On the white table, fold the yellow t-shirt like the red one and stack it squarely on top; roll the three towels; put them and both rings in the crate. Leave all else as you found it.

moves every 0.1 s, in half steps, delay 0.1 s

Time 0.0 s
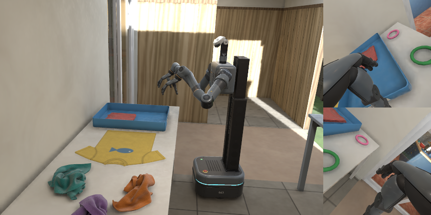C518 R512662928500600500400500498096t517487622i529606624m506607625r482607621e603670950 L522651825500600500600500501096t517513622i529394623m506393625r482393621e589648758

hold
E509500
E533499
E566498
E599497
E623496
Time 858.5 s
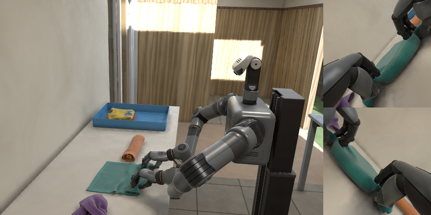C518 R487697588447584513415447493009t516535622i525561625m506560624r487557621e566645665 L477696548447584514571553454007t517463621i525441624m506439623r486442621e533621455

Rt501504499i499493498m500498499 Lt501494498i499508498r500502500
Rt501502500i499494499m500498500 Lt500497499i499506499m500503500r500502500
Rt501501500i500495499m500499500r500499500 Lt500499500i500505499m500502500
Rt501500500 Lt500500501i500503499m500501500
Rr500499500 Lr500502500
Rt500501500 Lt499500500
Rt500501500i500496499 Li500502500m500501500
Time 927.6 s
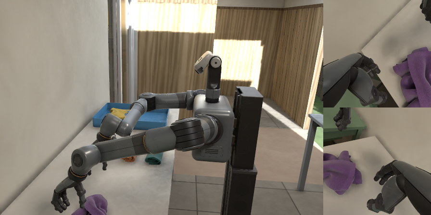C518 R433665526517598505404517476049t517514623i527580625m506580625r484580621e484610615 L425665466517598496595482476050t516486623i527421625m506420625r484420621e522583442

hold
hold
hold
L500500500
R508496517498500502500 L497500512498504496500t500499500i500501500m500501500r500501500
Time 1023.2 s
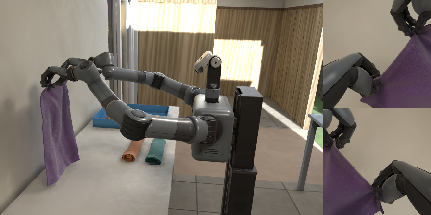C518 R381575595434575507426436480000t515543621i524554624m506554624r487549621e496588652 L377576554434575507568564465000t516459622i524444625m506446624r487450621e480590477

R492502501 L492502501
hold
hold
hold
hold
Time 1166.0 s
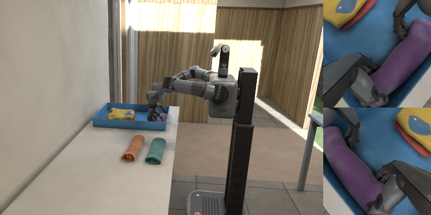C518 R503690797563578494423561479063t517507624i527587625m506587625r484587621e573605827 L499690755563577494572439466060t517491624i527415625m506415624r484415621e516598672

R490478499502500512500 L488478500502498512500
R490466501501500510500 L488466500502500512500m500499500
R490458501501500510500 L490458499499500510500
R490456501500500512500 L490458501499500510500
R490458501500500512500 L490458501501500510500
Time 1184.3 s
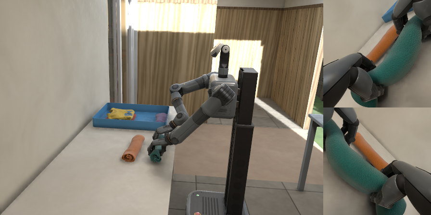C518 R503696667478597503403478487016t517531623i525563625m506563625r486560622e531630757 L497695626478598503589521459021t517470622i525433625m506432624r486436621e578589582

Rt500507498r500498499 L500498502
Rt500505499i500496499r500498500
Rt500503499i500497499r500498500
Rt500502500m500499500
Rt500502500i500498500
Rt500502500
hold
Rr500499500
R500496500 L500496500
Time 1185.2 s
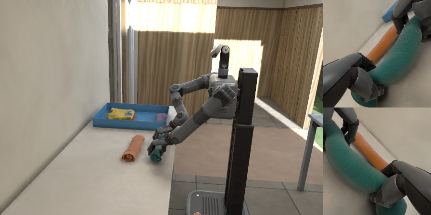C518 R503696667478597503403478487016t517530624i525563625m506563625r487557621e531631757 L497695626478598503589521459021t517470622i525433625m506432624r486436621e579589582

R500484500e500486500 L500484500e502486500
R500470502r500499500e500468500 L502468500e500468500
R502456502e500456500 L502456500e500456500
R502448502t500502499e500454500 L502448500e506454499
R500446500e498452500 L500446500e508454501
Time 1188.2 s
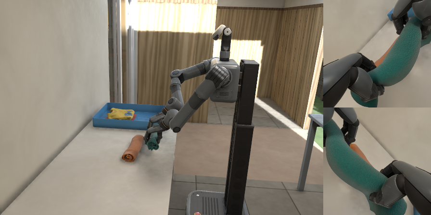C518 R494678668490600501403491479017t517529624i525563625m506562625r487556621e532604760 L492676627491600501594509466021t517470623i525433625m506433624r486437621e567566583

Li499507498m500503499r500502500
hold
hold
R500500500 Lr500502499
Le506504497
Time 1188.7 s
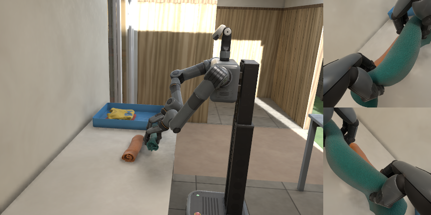C518 R494678668491600501403491478017t517529624i525563625m506562625r487556621e532604761 L491677627491600501594509466020t517470623i525434624m506434624r486437622e567567583

hold
Le511510494
Le513514494
hold
L500498500500500500500e513508494
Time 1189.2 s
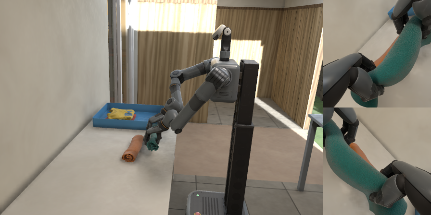C518 R494678668491600501403491478017t517529624i525563625m506562625r487556621e532605760 L491677627491600501594508467020t517470623i525434624m506434624r486438621e569569582

Le513512494
hold
Le510512497
hold
Le512514496
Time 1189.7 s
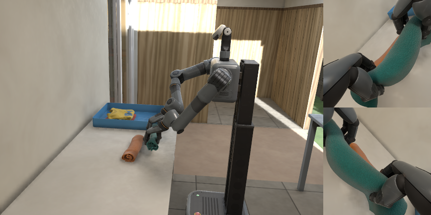C518 R494678668491600501403491478017t517529624i525563625m506562625r487556621e532605760 L491677627491600501594509466020t517470623i525434624m506434624r486438621e572571581

Le512514496
L502502500e517518494
Le515514494
Le514518496
Le516520496
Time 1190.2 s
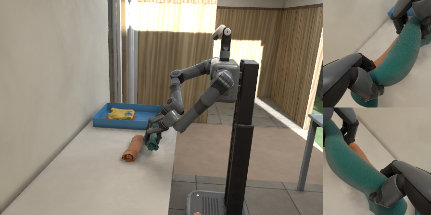C518 R494678668491600501403491478017t517529624i525563625m506562625r487556621e532604760 L491677627492600501594508467020t517470623i525434624m506434624r486438621e575575579

Le516518496
Le520522495
Le524528495
Re500500500 Le522528495
Le522530495
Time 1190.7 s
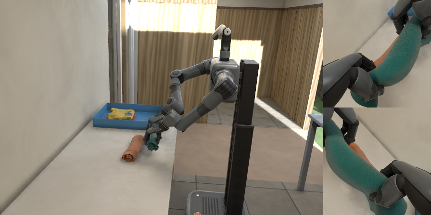C518 R494678668491600501403491478017t517529624i525563625m506562625r487556621e532604760 L491677627492600501594508467020t517470623i525434624m506434624r486438621e580580578

Le522532497
hold
hold
hold
hold
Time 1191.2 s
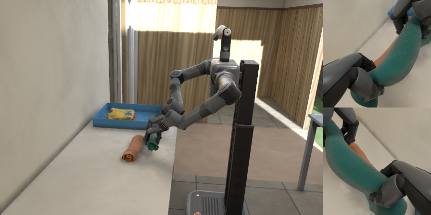C518 R494678668491600501403491478017t517529624i525563625m506562625r487556621e532605761 L491677627491600501594508467020t517470623i525434624m506434624r486438621e584586578

hold
R494484517500500498500e496482517 L492484517500500498500
R486468534499500494500i500499499r500501500e492470533 L482468533499500496500
R481460543499500494500t499502500m500500499r500504500 L479460541499502494500
R481462543499502494500m500501500r499506500 L481462541499502494500
R483460541499502494500t499502499i500499500 L481462539499500494500
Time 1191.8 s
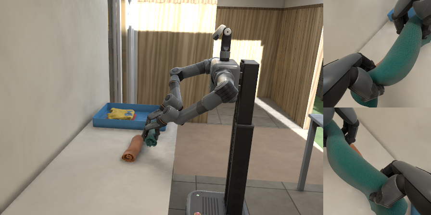C518 R491673673494600500403494478017t517529624i525563625m506562625r486558621e531600766 L488672632494600501594506466020t517470623i525434624m506434624r486438621e579582578

R485462538499500494500t500503499m500499500 L481462537499500494500
R483462537499500494500t500503499i500498500 L481462537499500494500
R481462541501502494500t500504499i500497499e501468534 L481462541499502494500
R481466557501502492500e506468548 L479466557499502492500
R481472571499500492500i500497499e512466559 L479472571499500490500
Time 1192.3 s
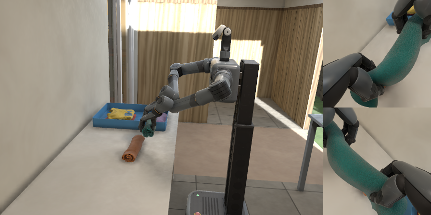C518 R487663684499600500402499480017t517530624i525563625m506563625r486562621e531593777 L483662643499600500594501465020t517470623i525434624m506434624r486438621e572583580

R480474579499500490500t500504499m500499500e519468566 L480474577499500490500
R480474579499500490500e523470564 L478474578499500492500
R480474577499500490500t500504499i500497499 L480474577499500492500
R480474577501500490500t500505499 L480474577499500490500
R480472577501502490500m500499500 L480474577499502490500
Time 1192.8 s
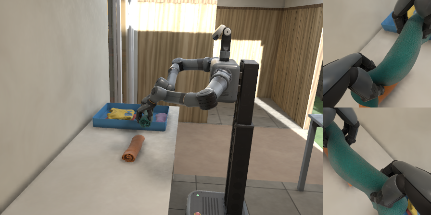C518 R482656704508600499402507480016t517530624i525563625m506562625r486562621e536585793 L478655663508600499593492465020t517470623i525434624m506434624r486438621e558597586

R482474577499502492500i500497500 L478474576499502492500
R480474577499500492500 L478474576499500492500
R480476579501500490500e527468537 L480474577499500492500
R482480581501500492500i500496499e529470535 L482480581499500492500
R485486583499500494500m500499499e533478536 L485488583499500494500
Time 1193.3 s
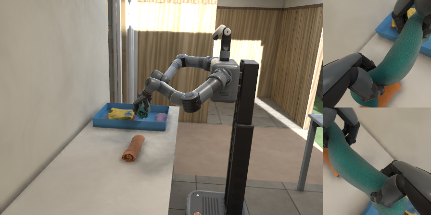C518 R476649725516599499403516481015t517531623i525563625m506562625r486562621e543578805 L473648684516599498592484464019t517470623i525435624m506435624r486438621e540605601

R487490584499500494500 L487492582499500494500
R485488587499500494500 L485488585501500496500e453500569
R487490584499500494500 L485490585501500496500
R487490584501500494500 L485490583499500496500t501490498
R487490584501500494500 L485490583499500494500
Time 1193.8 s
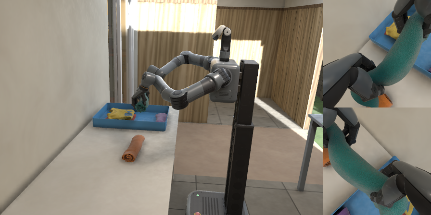C518 R473646747522598498404521480014t517531624i525562625m506562624r486562621e552574814 L469645706522598498591479464019t517470623i525435624m506435624r486438621e526606620

R485490585499500494500m500499500 L485490583499500494500
R485490587499500494500t500505500 L485492585499498496500m500503500r500502500
R487492584e518488512 L487492582499498496500i499506499
R492496578501500496500i500496499 L492496576501500496500t501490497
R497498571501500494500t500505499 L497500569501500496500t501489497i499507499m500503499
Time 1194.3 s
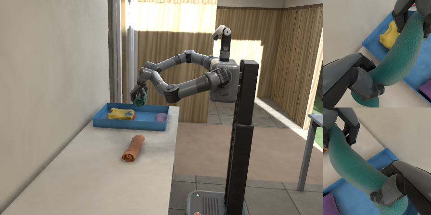C518 R469644770527596497405526480014t517531624i525562625m506562625r486562621e558572819 L465642729527596497590473465019t517470623i525435624m506435624r486439621e518604642

R501502566 L498504565501500496500r500502500
R501502566499500496500t500505498i500496498 L499502565499500496500
R501502568499500496500 L499502567499500496500
R499502569499500496500t500504498 L499504567
R499502569499500496500 L498504565501500496500
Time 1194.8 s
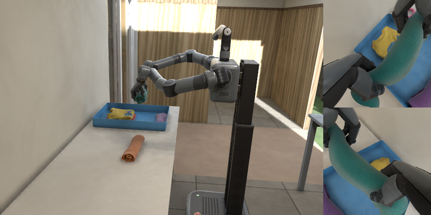C518 R468644789531595497407530480014t517532624i525562624m506562625r486562621e561572821 L465643748532595497588469465018t517470623i525436625m506436624r486440622e517601662

R500500563499500496500 L498504561
R501500538 L499502536
R502500512502500498500
Ri500497500 L497500496
R499498496
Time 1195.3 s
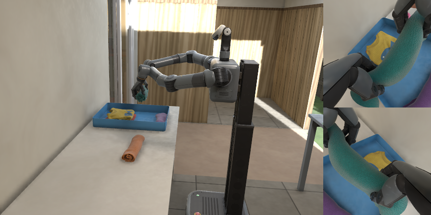C518 R469645802534594497407532480014t517531623i525562624m506562625r486562621e562573822 L465643761534594497588467464018t517470623i525436625m506436624r486440622e519597675

hold
Ri500496499
hold
hold
hold
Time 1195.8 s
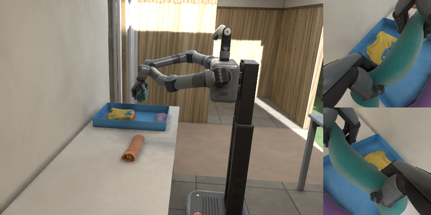C518 R468645801534594497408533480014t517532623i525562625m506562625r486562621e562573822 L465643760533594497588468464018t517470623i525436625m506436624r486440622e519597675

L500498498500500498500
hold
hold
hold
hold
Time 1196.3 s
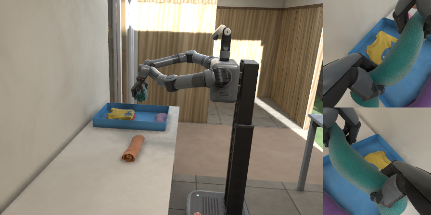C518 R468645801534594497408533480014t517531623i525562625m506562625r486562621e562573822 L465643760534594497587467464018t517470623i525436625m506436624r486440622e519597676

hold
R500504500t500504500e500500498 L502506498e497500496
R500518500e500512498 L502520498e497514496
R500534500e500530500 L500534498e500532498
R500546500t501504499e500542500 L500546500e500542500
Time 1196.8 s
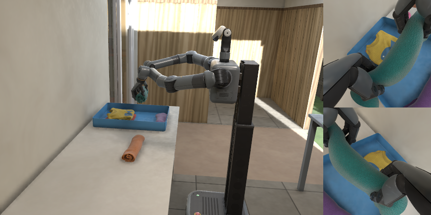C518 R469647801534594497408533480014t517532624i525562625m506562625r486562621e562574821 L465646760534594497588467464018t517470623i525436625m506436624r486440622e519598675

R500552500e500546500 L500552500e500546502
R500546500e500544500 L500546500e500544500
R500544500e500544500 L500546498e500544500
R500540500m500500499e500544500 L502542498e500544500
R500540500e502542500 L502540498e500542500
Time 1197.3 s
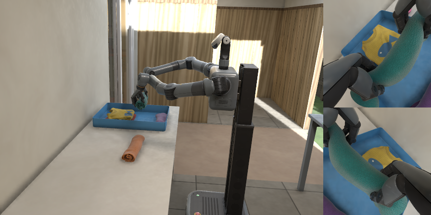C518 R468661801534594497408533480014t517532624i525562625m506562625r486562621e562586821 L465660760534594497587467464018t517470623i525436625m506436624r486440622e519610675

R500540500e502540500 L500540500e500540500
R502542500m500499500e502542500 L500542500e500542502
R500534500e502540502 L500536500e500540500
R500522500e502532502 L500522498e498532500
hold
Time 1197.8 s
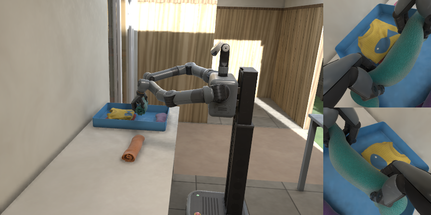C518 R468671801534594497408533480014t517532624i525562625m506562624r486562621e562598821 L465670760534594497587467464018t517470623i525436625m506436624r486440622e519622675

Rt500504498
Rm500499500
L502502500
hold
R500504502t500504499 L500506500
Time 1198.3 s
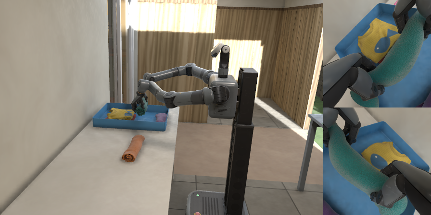C518 R468671801534594497408533480014t517531623i525562625m506562624r486562621e562599821 L465670760534594497587467464018t517470623i525436625m506436624r486440622e519623675

R502514500499500496500 L502514498499500496500
R502524500499500492500 L502524498499500492500
R500528500499500492500t500504500 L502528498499500492500
R500528500499500492500 L500530500499500492500
R500528500499502492500 L502530500499498492500
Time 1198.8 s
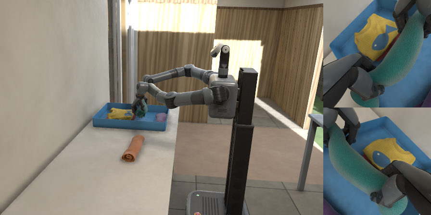C518 R469676801538592497409537480014t517531624i525562625m506562625r486562621e560602820 L465675760538592497586463464018t517470623i525436625m506436624r486440622e520625677

R504528499499502492500 L504526497499500492500
R510524499499500492500 L510524499499500492500
R516522500499500492500 L516522498499500492500
R518520500499500492500 L520522497499500492500
R520522497499500492500t500504499 L520522497499500492500
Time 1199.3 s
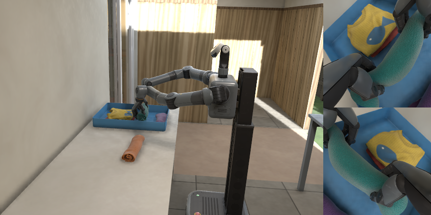C518 R471683801545589495412544480014t517531624i525562625m506562625r486562621e557605819 L468682760545589496583456465018t517470623i525436624m506436624r486440622e522627680

R520522497501500492500 L520522497499500492500
R520522497501500492500 L518520498499500492500
R518520500499500492500 L518520498499500492500
R518520500499500492500 L520520497499500492500
R518518498499500492500 L520518497499500492500
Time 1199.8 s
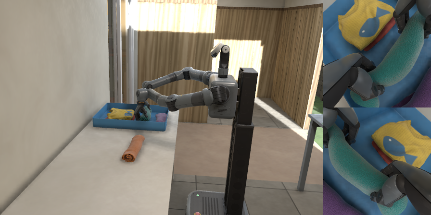C518 R477689800552585495416550480014t517531624i525562625m506562625r486562621e557607819 L473688759552586496580450466018t517470623i525436624m506436624r486440622e523630680

R520514497499500492500t500504498 L520514497499500492500
R520510497499500494500 L522512497499500492500
R520510499499500494500 L522510497499500492500m500503500
R520510499499500492500e502498502 L520510495499500492500
R520512497499500492500t501504499e500496500 L520512497499500492500
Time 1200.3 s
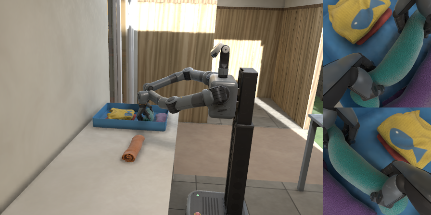C518 R482693800557582494419555480014t516531623i525562625m506562625r486562621e558608819 L479691759557582495576445466017t517470623i525436624m506436624r486440622e523633679

R520512497499500494500 L520512497499500492500t501488497i499507498r500502499
R518510500499500494500 L520510497499500494500
R516506500 L516506498m500503499
R512502498t500504500 L512502498
R512500498 L512500496
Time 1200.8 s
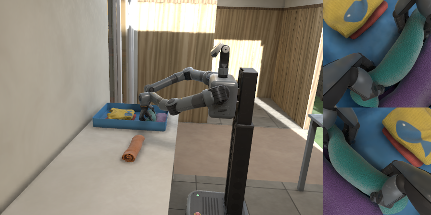C518 R487695799561579494422559479014t517531623i525562625m506562625r486562621e559608820 L483694758561579495573441466017t517470623i525437624m506437624r486441621e524635677

R512500498 L512500496
R512500500 L510502499
R510500501 L510502499
L506500499
Rt501503499
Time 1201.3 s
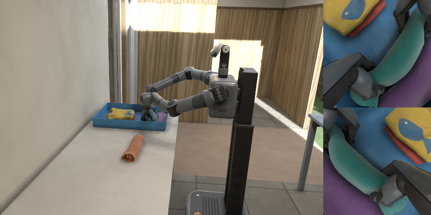C518 R490695799561579494422559479014t517532624i525562625m506562625r486562621e561607821 L486694758561579495573441466017t517470623i525437624m506437624r486441621e524637675

hold
hold
hold
R498498500501500504500t500499499i500501499m500504500r500504500 L498500500501502504500r500501500e495494495
R496498499501500508500t500500499r500503500 L496498501501502508500t500493498i500503499m500501499r500498500
R494498501501500510500t500493500i501507500m500508500r499507500 L496498499501500508500t500503500i500496500m500495500r499491500
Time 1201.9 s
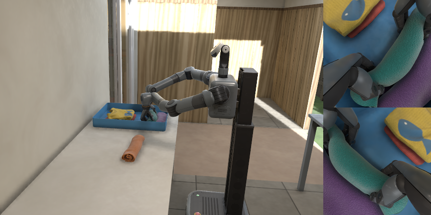C518 R489695799560580494421557480017t517531623i525563624m506564625r486564621e561607822 L486694758559580495574443466017t517470623i525437624m506437624r486441621e523637674

R494498501501500510500t500496500i500503500m500503500r500502500 L496500499501498508500i500497500m500497500r499493500
R494498501501500508500t500491500i501508500m500506500r499507500 L494498501501500508500t500509500i501493500m500492500r499489500
R494498501501500506500t500496500i500504500m500502500r500503500 L494496501499500506500t499504500i500497500m500497500r500497500
R494496501501500506500t500492500i501509500m500507500r499507500 L494496501499500506500t499509500i501492500m500493500r499494500
R494496499501500506500t500497500i500502500m500503500r500504500 L494496499501500506500t500503500i500497500m500498500r500498500
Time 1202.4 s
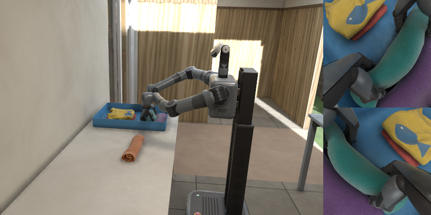C518 R487695800554584495417552480033t517522623i526572624m506571624r485571621e563606823 L484694758554584495578448466032t517478624i526429625m506429624r485429621e523637672

R494496499501500506500t500493500i501506500m500508500r499508500 L494496499501500506500t500506500i501494500m500494500r499493500
R496496501t500497500i500501500m500503500r500503500 L494496499501500504500t500501500i500499500m500498500r500497500
R496494501t500493500i501506500m500508500r499507500 L494496501t500506500i501494500m500493500r499493500
R494494501t500498500i500502500m500502500r500502500 L494494501500500498500t500502500i500499500m500498500r500498500
R492494501500500498500t500493500i501507500m500507500r499507500 L496494501t500507500i501494500m500493500r499493500
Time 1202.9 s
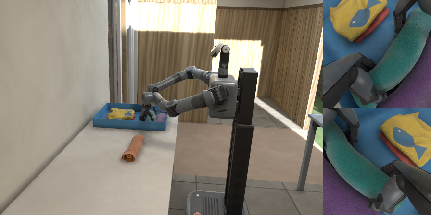C518 R486694800551586495415549480048t517514623i526579624m506580624r484580621e564606823 L482693758551586495580451466047t517485624i526421625m506422624r485422621e522636672

R494494501499500496500t500498500i500502500m500502500r500502500 L494494501499500496500t500502500i500499500m500499500r500498500
R496494499499500496500t500493500i501506500m500507500r499506500 L494494501t500507500i501494500m500494500r499494500
R496496499499500496500t500498500i500501500m500501500r500501500 L494494501500500498500t500502500i500498500m500498500r500499500
R496496499t500493500i501506500m500506500r499506500 L496494501499500496500t500507500i501493500m500493500r499494500
R494494501500500498500t500494500i501506500m500506500r499506500 L496494501t500507500i501492500m500492500r499493500
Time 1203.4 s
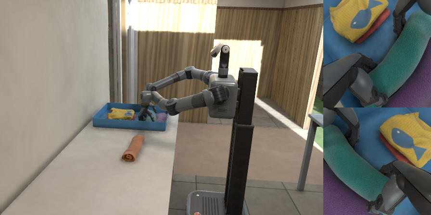C518 R484692800554584495417552480060t517508623i527585624m506585625r484585621e562606822 L481691759553584495579448466058t517491624i527416625m506416625r484416621e522635674

hold
Rt500497500 Li500497500m500497500
hold
hold
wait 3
R494498501500500498500t500497500i500503500m500503500r500503500 L496498501500500498500t500502500i500498500m500498500r500498500
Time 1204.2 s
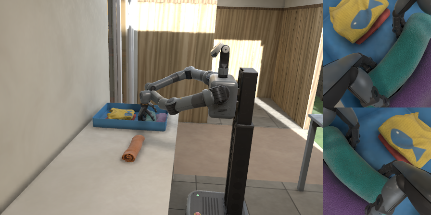C518 R484692800554584495417552480072t516502623i528591625m506591624r483591621e561606821 L480691759554584495578447466072t516498624i528409625m506409625r483409621e522634675

R488496504t500498500i500502500m500502500r500502500 L492498499t500504500i500497500m500497500r500496500
R486496504t500495500i500505500m500505500r500505500 L490496501501500496500m500497500
R486496504500500498500t501499500i500502500m500502500r500502500 L492496501t501503500i500497500m500497500r500497500
R486496504t501495500i501506500m500506500r499506500 L494496501499500496500r500498500
R486494504m500504500 L492496499t500501500m500498500
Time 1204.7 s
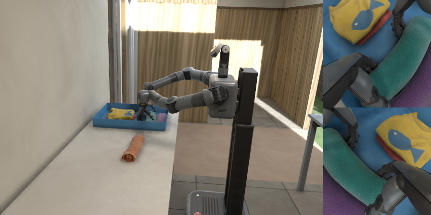C518 R481691801556583495418554480081t517498623i528595625m506596625r483595622e558607820 L478690759557582495576445466081t517502624i528405625m506405625r483405621e523632677

R491492507i500503500 L492494501500500498500
R495492509500500498500m500501500 L496492501500500498500
R497492510 L498492498500500498500
R499492508 L498492498500500498500r500501500
R499490508 L498492498500500498500r500500499
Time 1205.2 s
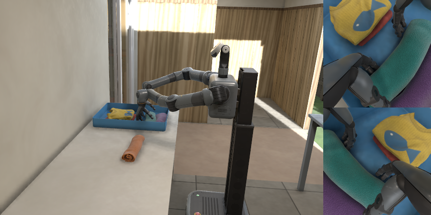C518 R479689803557582494419555480089t517494623i528599625m506599625r483600622e556608818 L477688759559581495575443466082t517503624i528404625m506404625r483404621e523630680

R499492508500500498500r500500499 L498492498500500498500r500501500
R503496506499500496500 L502494498499500496500t500496500i500502500m500501500r500505500
R508498501499500496500t500502500i500499500r500499500 L506498499t500499500i500501500r500501500
R510500499499500496500i500498500m500499500r500499500 L508500499500500498500t500497500i500502500r500504500
R512500498499500496500t500502500i500498500m500498500r500498500 L510500499500500498500t500501500i500501500m500501500r500498500
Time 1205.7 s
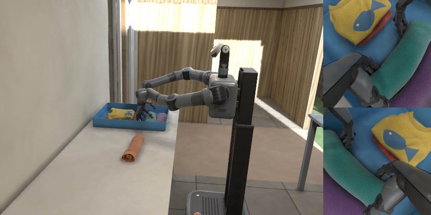C518 R480688804558581494420556480087t517495623i528599625m506599625r483599621e556607818 L478687758561579494574441466079t517501624i528406625m506404625r483407621e523629681

R512500498499500494500r500498500 L510500499m500501500
R510500499t500502500i500498500m500498500r500498500 L508500499499500496500t500501500r500499500
R510500499499500496500m500498500 L508500499t500496500i500502500m500501500r500504500
R512500498499500496500i500498500m500497500r500498500 L510500499500500498500t500499500i500501500m500502500r500501500
R512500498499500494500m500498500e496494499 L510500497500500498500t500498500i500502500m500501500r500504500
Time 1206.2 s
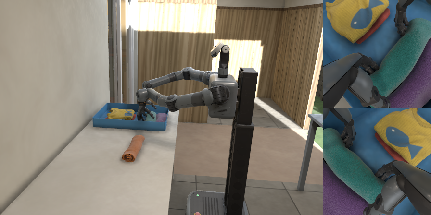C518 R483688804562578494422559479082t517498623i528595625m506597625r483596621e557607819 L480687758562578494572440466076t517499624i528407625m506406625r483409621e523630680

R510500499t499502500i500498500m500498500r500498500 L510500499499500496500t500494500i500504500m500503500r500504500
R508500499501498496500r500498500 L508500499t500499500i500501500m500501500r500502500
R510502499501500496500t500502500i500498500m500498500r500498500 L508500501500500498500t500501500r500498500
R512500498499500494500r500498500 L510500499500500498500r500496500
R510500499t500499500i500501500m500499500r500500501 L508500499t500502500i500498500
